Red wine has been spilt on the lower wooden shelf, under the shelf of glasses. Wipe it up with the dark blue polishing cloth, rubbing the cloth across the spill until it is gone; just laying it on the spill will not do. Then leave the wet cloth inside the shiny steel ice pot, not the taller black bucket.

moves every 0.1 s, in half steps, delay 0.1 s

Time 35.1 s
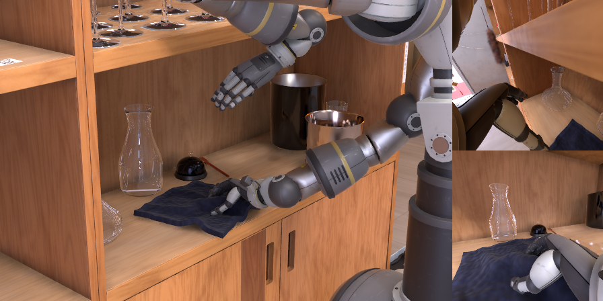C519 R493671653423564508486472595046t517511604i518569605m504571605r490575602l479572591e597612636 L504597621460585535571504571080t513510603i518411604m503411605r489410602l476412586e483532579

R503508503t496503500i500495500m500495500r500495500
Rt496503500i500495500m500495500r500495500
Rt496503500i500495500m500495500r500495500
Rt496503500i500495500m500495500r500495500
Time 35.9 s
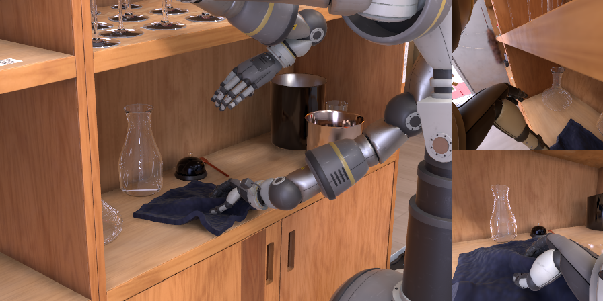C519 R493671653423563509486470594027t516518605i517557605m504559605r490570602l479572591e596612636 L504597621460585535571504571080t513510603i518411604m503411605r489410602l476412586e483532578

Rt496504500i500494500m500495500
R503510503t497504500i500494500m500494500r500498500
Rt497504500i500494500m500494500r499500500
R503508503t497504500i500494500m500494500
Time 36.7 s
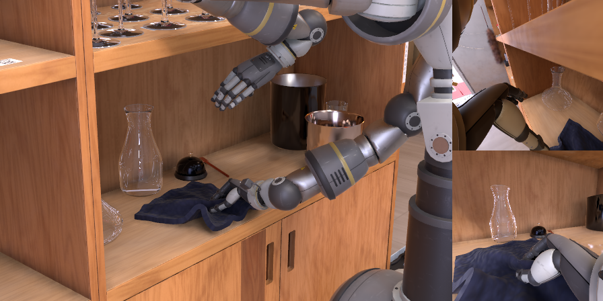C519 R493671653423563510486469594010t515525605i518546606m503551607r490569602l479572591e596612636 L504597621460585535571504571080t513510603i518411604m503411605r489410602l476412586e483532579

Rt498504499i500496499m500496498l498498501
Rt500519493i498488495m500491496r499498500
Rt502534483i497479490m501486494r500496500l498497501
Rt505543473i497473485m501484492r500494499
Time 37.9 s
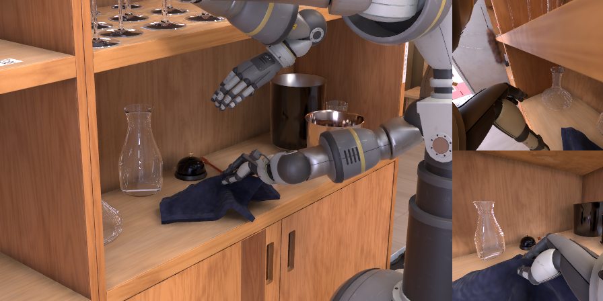C519 R500655660423562515497473596003t515530604i519546606m508546605r490557601l477569592e609616643 L504597621460585535571504571080t513510603i518411604m503411605r489410602l476412586e483532578

R540410536495516505500r500496500
R540410538495516505500
R541414540495516505500r500497499
R546418545495516505500r500497499e527502509
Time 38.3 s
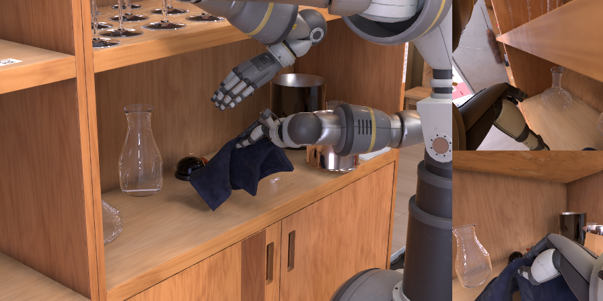C519 R510634670424561522510478597003t515531604i519546607m508547606r490552601l477569592e620618648 L504597621460585535571504571080t513510603i518411604m503411605r489410602l476412586e483532579

R551424551495518505500e526500517
R555434556495518503500r500498500e525496540
R559446559495520503500
R563456565496522501500r500499500
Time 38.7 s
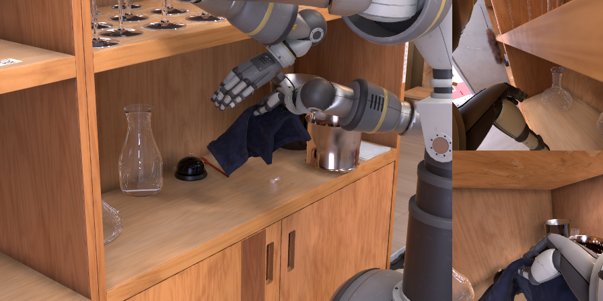C519 R520620680425560528522482596003t514531604i519546607m508547606r490550600l477569592e624618653 L504597621460585535571504571080t513510603i518411604m503411605r489410602l476412586e483532579

R569468568496522501500r500498500
R570478573496522501500
R571488575496520499500e540494521
R571496575496520499500r500498500e543492526
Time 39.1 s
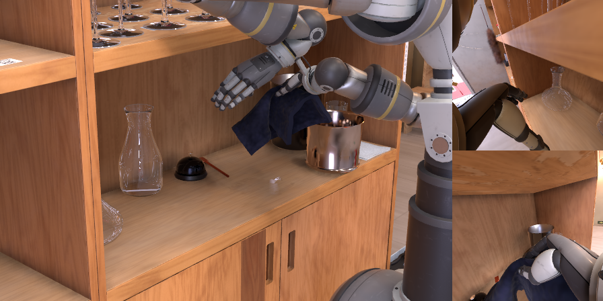C519 R535614695430561538537486592003t514532604i519546607m508548606r490548600l477569592e631617656 L504597621460585535571504571080t513510603i518411604m503411605r489410602l476412586e483532578

R571498573496520499500e543490524
R571498573496520499500r500498500e542490522
R571498575496520501500r500498500e540490521
R571498575496520501500e538488521
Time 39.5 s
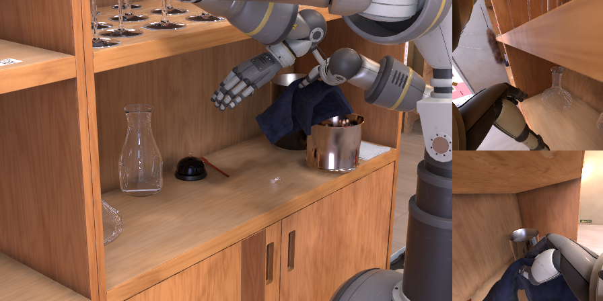C519 R550613712436562545550488586003t513532603i519546607m508548606r490546600l477569592e640615661 L504597621460585535571504571080t513510603i518411604m503411605r489410602l476412586e483532578

R571498575496520499500r500498500e536486520
R566498570498518499500e532486519
R555500556498516499500t506537475r500498499e527490516
R542500544498512499500r500498499
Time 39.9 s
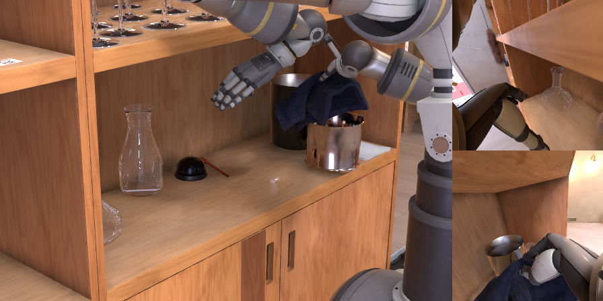C519 R565613727443564552561491579003t513532603i519546607m508548606r490544601l477569592e648612666 L504597621460585535571504571080t513510603i518411604m503411605r489410602l476412586e483532578

R530498533498508499500
R520500520498506499500
R508500508
hold
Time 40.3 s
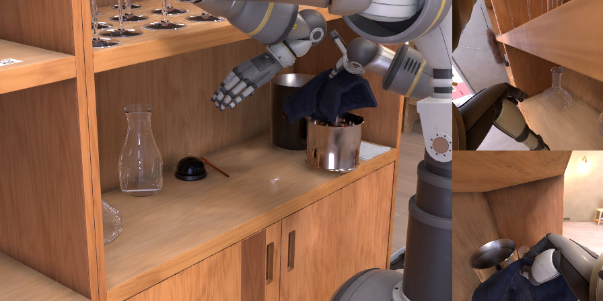C519 R571613734446564554565492575003t513532603i519546607m508548606r490543600l477569592e651611668 L504597621460585535571504571080t513510603i518411604m503411605r489410602l476412586e483532578

R500500500
hold
hold
hold
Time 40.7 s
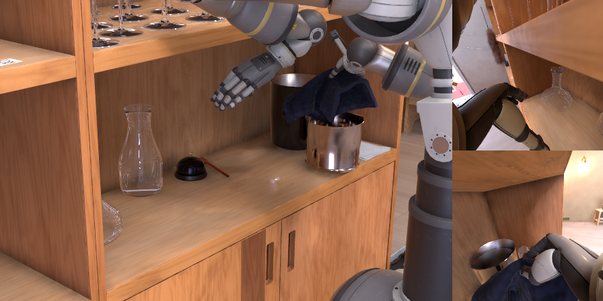C519 R571613734446565554565492575003t513532603i519546607m508548606r490543600l477569592e651611668 L504597621460585535571504571080t513510603i518411604m503411605r489410602l476412586e483532578

hold
hold
hold
hold
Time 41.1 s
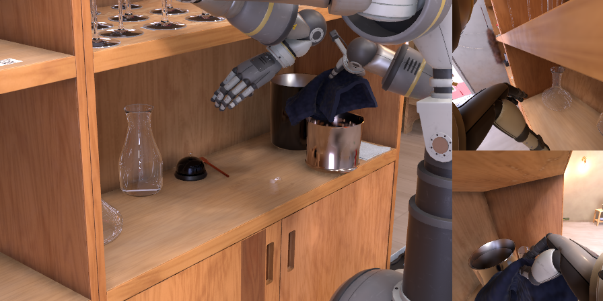C519 R571613734446565554565492575003t513532603i519546607m508548606r490543600l477569592e651611668 L504597621460585535571504571080t513510603i518411604m503411605r489410602l476412586e483532578

hold
hold
hold
hold
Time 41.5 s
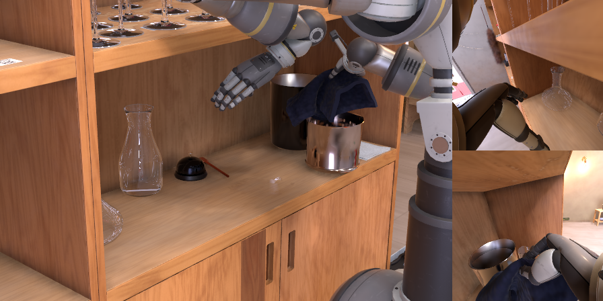C519 R571613734446565554565492575003t513532603i519546607m508548606r490543600l477569592e651611668 L504597621460585535571504571080t513510603i518411604m503411605r489410602l476412586e483532578

hold
hold
hold
hold
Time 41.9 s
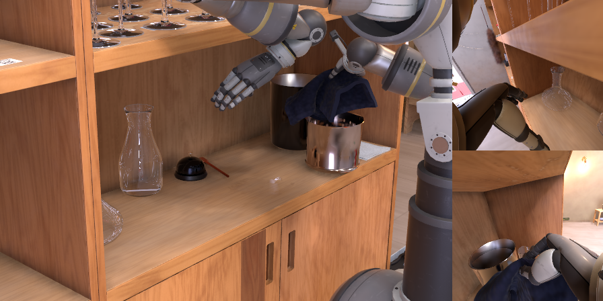C519 R571613734446565554565492575003t513532603i519546607m508548606r490543600l477569592e651611668 L504597621460585535571504571080t513510603i518411604m503411605r489410602l476412586e483532578

hold
hold
hold
hold
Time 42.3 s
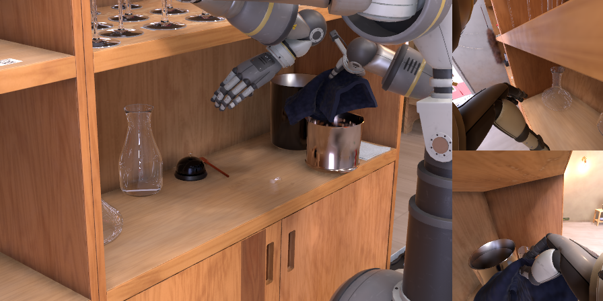C519 R571613734446565554565492575003t513532603i519546607m508548606r490543600l477569592e651611668 L504597621460585535571504571080t513510603i518411604m503411605r489410602l476412586e483532578

hold
hold
hold
R516498494
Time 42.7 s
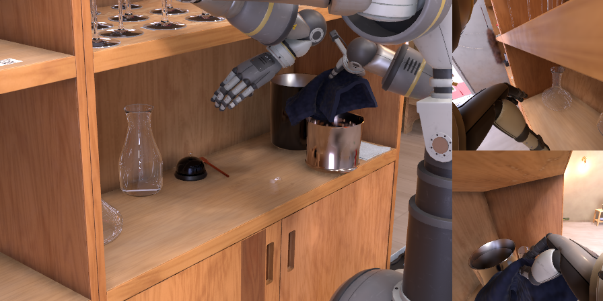C519 R571613734446565554565492575003t513532603i519546607m508548606r490543600l477569592e651611668 L504597621460585535571504571080t513510603i518411604m503411605r489410602l476412586e483532578

R537496487501500498500
R559492481499500498500e561484487
R575490477499500498500e577476483
R582490472497500497500e583470475
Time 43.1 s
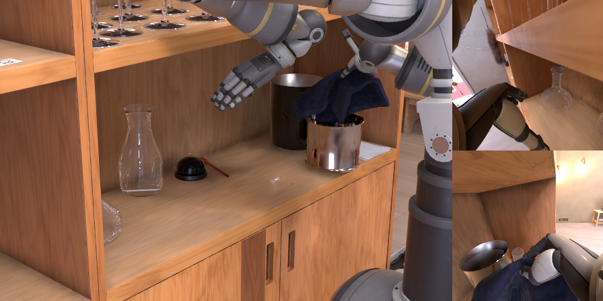C519 R580612731447565554565491575003t513532603i519546607m508548606r490543600l477569592e658609666 L504597621460585535571504571080t513510603i518411604m503411605r489410602l476412586e483532578

R578494473497500495500e578466473
R559502483492502492500e552474485
R533514494485502488500e518488503
R495526511477502484500e472508528
